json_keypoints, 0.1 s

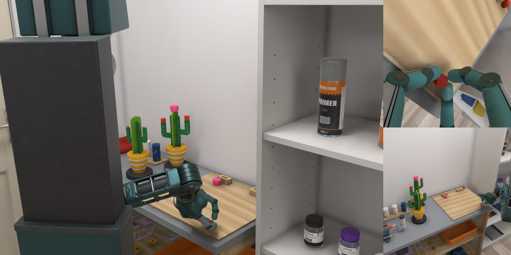R 255 -268 43, 45 -47 -75, -36 -87 33, 14, tips 0 -19 152, 9 5 148, -15 9 152. Base. Camera -955 -390 724, 94 14 -30, 13 -99 -3
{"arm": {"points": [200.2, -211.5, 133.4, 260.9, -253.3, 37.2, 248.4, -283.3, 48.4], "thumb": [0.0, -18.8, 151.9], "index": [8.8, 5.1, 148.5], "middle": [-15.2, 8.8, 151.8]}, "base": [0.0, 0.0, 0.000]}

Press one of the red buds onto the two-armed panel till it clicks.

{"arm": {"points": [233.3, -208.7, 162.8, 292.4, -255.4, 68.9, 285.5, -273.0, 75.4], "thumb": [0.0, -12.3, 149.2], "index": [9.4, 4.9, 148.6], "middle": [-7.9, 4.9, 148.6]}, "base": [-0.3, 0.0, 0.000]}
